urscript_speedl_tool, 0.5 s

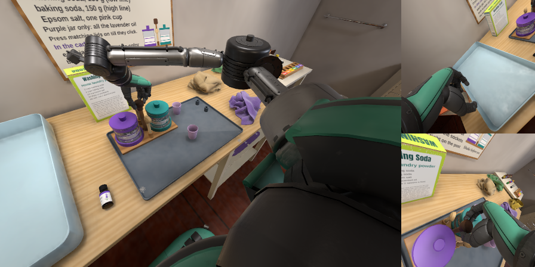R -208 331 442, -3 100 0, 30 1 96, 28, tips 15 25 124, 24 67 125, 6 69 125, -10 42 56, -22 41 51. L -523 195 -77, 2 100 0, 45 -1 -89, 29, tips 15 -17 124, 15 -78 125, 6 -44 74, -10 -40 66, -22 -39 59. Base. Head -42 42. Camera 493, 6 73 68, 100 -9 0

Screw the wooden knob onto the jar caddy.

speedl(in_tool([-0.003, -0.002, 0.000, -0.02, 0.00, 1.06]), a=5) # right
rq_move(219) # right
set_thumb([-0.002, 0.000, -0.001]) # right
set_index([0.000, 0.002, 0.000]) # right
set_middle([0.001, 0.001, 0.001]) # right
set_ring([0.000, 0.003, -0.001]) # right
set_little([0.000, 0.000, 0.000]) # right
speedl(in_tool([0.000, 0.000, 0.000, 0.00, 0.00, 0.00]), a=5) # left
rq_move(178) # left
set_thumb([0.000, 0.000, 0.000]) # left
set_index([0.000, 0.000, 0.000]) # left
set_middle([0.000, 0.000, 0.000]) # left
set_ring([0.000, 0.000, 0.000]) # left
set_little([0.000, 0.000, 0.000]) # left
set_base([0.000, 0.000, 0.000])
set_head([0.00, 0.00])
